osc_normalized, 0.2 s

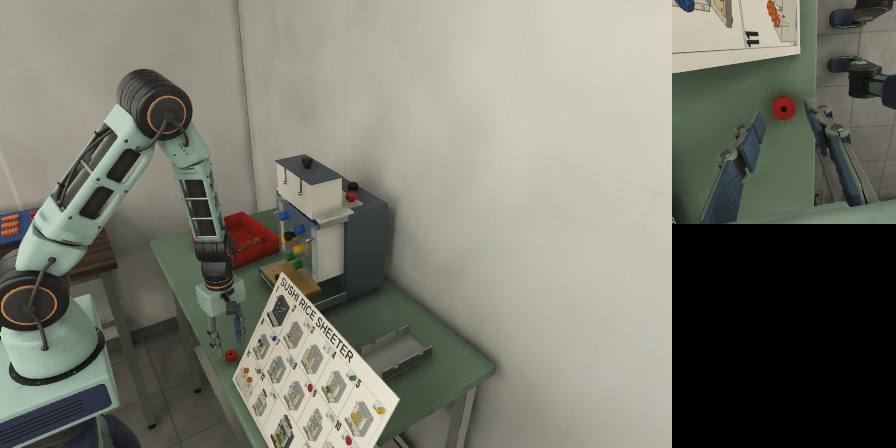R 353 75 63, 0 1 -100, -98 -21 -1, 50. Base. Camera 137 -758 841, 47 74 -48, 84 -54 0

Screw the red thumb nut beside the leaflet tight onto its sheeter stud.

[0.002, 0.002, -0.086, -0.002, 0.007, 0.007, 0.27, 0.000, 0.000, 0.000]
